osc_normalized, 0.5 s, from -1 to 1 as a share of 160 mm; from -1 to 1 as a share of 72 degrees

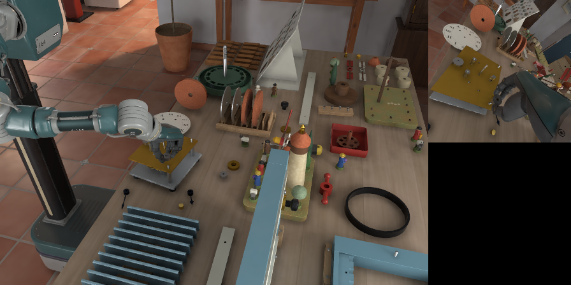R 599 -239 930, 0 0 -100, 37 93 0, 17, tips 15 31 124, 24 64 125, 6 62 125, -10 43 56, -22 42 51. Base. Camera 952 -994 1622, -21 76 -62, 97 25 -2

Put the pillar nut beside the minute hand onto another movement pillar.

[0.010, -0.001, -0.072, 0.000, 0.000, 0.000, 0.95, 0.000, 0.000, 0.000, 0.000, 0.000, 0.000, 0.000, 0.000, 0.000, 0.000, 0.000, 0.000, 0.000, 0.000, 0.000, 0.000, 0.000, 0.000]
